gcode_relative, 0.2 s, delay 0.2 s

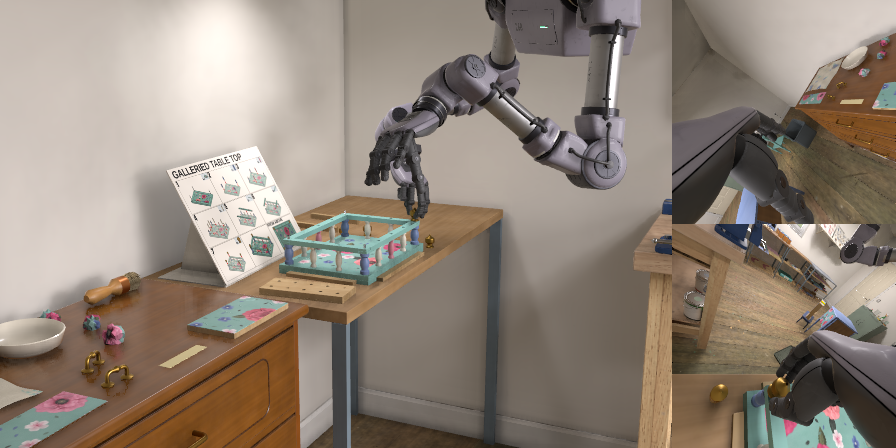R 221 -367 109, 2 0 -100, -26 97 0, 28, tips 14 25 124, 22 68 126, 5 68 126, -11 40 66, -27 37 60. L 466 288 316, 12 34 -93, -88 -40 -26, 96, tips 15 12 123, 26 -105 124, 5 -106 125, -16 -106 122, -40 -102 103. Base. Camera 910 1766 604, -21 -95 -23, -98 22 -1

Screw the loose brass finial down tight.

T1 G91 G1 X0.5 Y0.6 Z-0.1 A0.1 B0.2 C3.8 S28.2
